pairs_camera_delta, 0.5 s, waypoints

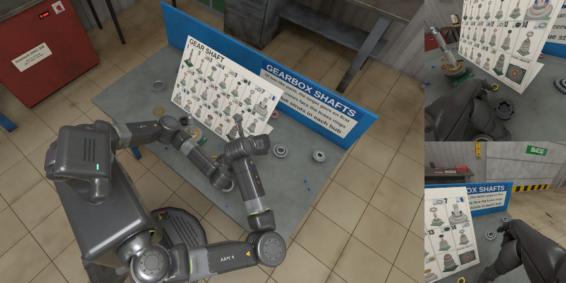R 169 -3 1007, -8 1 100, 99 -15 8, 69, tips 15 -10 124, 15 104 124, 6 44 74, -10 40 66, -21 39 59. L 100 108 1191, 47 28 84, 36 81 -47, 68, tips 15 9 124, 15 -104 124, 6 -44 74, -10 -40 66, -21 -39 60. Base. Camera 1924, -1 -51 -86

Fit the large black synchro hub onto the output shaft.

R: position x=+0 y=+0 z=+0 rotation rx=-0.1 ry=+0.0 rz=+0.0 grip=-1 thumb thumb_x=-1 thumb_y=+0 thumb_z=+0 index index_x=+0 index_y=+0 index_z=+0 middle middle_x=+0 middle_y=+0 middle_z=+0 ring ring_x=+0 ring_y=+0 ring_z=+0 little little_x=+0 little_y=+0 little_z=+0 | L: position x=+4 y=-1 z=+8 grip=-16 thumb thumb_x=+0 thumb_y=-12 thumb_z=+1 index index_x=+0 index_y=+9 index_z=+1 middle middle_x=+0 middle_y=+0 middle_z=+0 ring ring_x=+0 ring_y=+0 ring_z=-1 little little_x=+0 little_y=+0 little_z=+0 | base forward=+0 left=+0 turn_left=+0.0
